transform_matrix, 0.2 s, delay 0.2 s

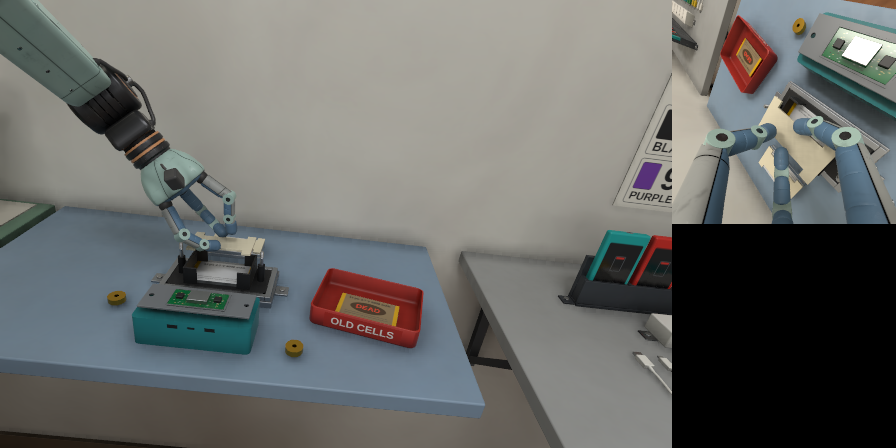R 537 -211 951, -2 -65 -76, 2 76 -65, 27, tips 0 -18 144, 21 8 146, -22 9 146. Camera -53 -348 1275, 90 -7 -44, -2 -99 12
matrix: -1.000 0.024 -0.019 0.537 0.031 0.761 -0.648 -0.211 -0.001 -0.648 -0.762 0.951; gripper: 0.027; thumb: 0.000 -0.018 0.144; index: 0.021 0.008 0.146; middle: -0.022 0.009 0.146

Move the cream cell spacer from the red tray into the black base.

matrix: -0.999 0.025 -0.020 0.537 0.032 0.764 -0.645 -0.210 0.000 -0.645 -0.764 0.931; gripper: 0.012; index: 0.013 0.007 0.143; middle: -0.014 0.008 0.143
